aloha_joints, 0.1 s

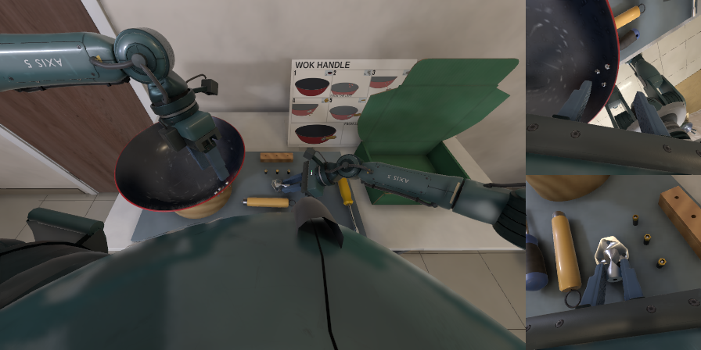R joints 62 32 -97 85 -68 32 -63, 440 6 828, -2 74 -67, 100 2 0, 22. L joints 103 63 -100 130 -69 76 35, 311 167 1047, -16 -30 -94, -45 -83 34, 62. Torso joints 447. Base. Head 12 55. Camera 100 15 1364, 56 12 -82, 21 -98 0
[1.797, 1.096, -1.746, 2.264, -1.196, 1.319, 0.616, 0.56, 1.081, 0.554, -1.698, 1.488, -1.179, 0.563, -1.102, 0.20, 0.447, 0.000, 0.000, 0.000, 0.210, 0.961]

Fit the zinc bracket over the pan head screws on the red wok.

[1.797, 1.096, -1.746, 2.264, -1.196, 1.319, 0.616, 0.56, 1.081, 0.554, -1.699, 1.489, -1.179, 0.564, -1.102, 0.13, 0.447, 0.000, 0.000, 0.000, 0.210, 0.960]
